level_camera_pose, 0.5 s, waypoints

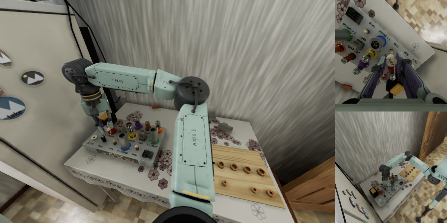R -279 365 361, 1 100 -1, -91 0 -41, 25. Base. Head 20 38. Camera 566, 0 62 79, 100 0 0
R430591340501600499409500459025 B500500500 E500500

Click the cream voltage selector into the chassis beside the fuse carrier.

R399605350500600500422500437016
